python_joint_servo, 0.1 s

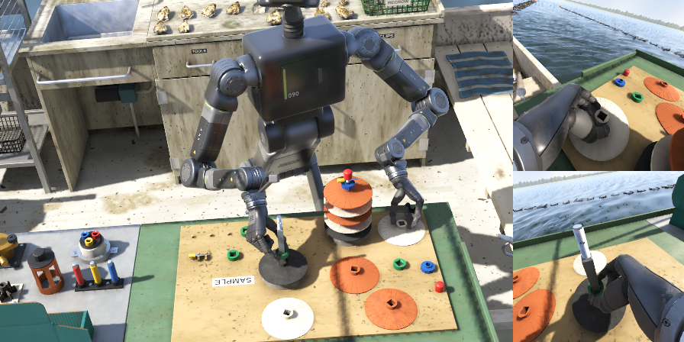R joints 6 28 -8 122 8 -73 85, 488 -262 100, 51 45 -74, 65 -76 -1, 15, tips 15 26 124, 15 69 126, 6 44 66, -10 42 59, -22 40 53. L joints 21 41 -53 117 -8 -63 125, 471 132 35, 48 -55 -68, -75 -66 0, 24, tips 16 -20 125, 15 -74 126, 6 -43 75, -10 -40 66, -22 -39 60. Torso joints 364. Base. Camera 1807 -693 1538, -74 22 -64, 34 94 -8
right.servo_j([0.108, 0.490, -0.134, 2.129, 0.132, -1.266, 1.490])
right.gripper.move(0.015)
right.move_thumb(0.015, 0.026, 0.124)
right.move_index(0.015, 0.069, 0.126)
right.move_middle(0.006, 0.044, 0.066)
right.move_ring(-0.010, 0.042, 0.059)
right.move_little(-0.022, 0.040, 0.053)
left.servo_j([0.369, 0.713, -0.921, 2.040, -0.145, -1.098, 2.183])
left.gripper.move(0.024)
left.move_thumb(0.016, -0.020, 0.125)
left.move_index(0.015, -0.074, 0.126)
left.move_middle(0.006, -0.043, 0.075)
left.move_ring(-0.010, -0.040, 0.066)
left.move_little(-0.022, -0.039, 0.060)
torso.move(0.364)
base.move(0.000, 0.000, 0.000)

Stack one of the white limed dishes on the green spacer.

right.servo_j([0.070, 0.475, -0.139, 2.097, 0.102, -1.203, 1.494])
right.gripper.move(0.001)
right.move_thumb(0.016, 0.034, 0.123)
right.move_index(0.016, 0.058, 0.124)
right.move_middle(0.006, 0.044, 0.065)
right.move_ring(-0.010, 0.042, 0.057)
right.move_little(-0.021, 0.041, 0.053)
left.servo_j([0.368, 0.712, -0.922, 2.039, -0.147, -1.097, 2.183])
left.move_thumb(0.014, -0.020, 0.125)
left.move_middle(0.006, -0.043, 0.074)
left.move_ring(-0.010, -0.040, 0.065)
left.move_little(-0.021, -0.039, 0.060)
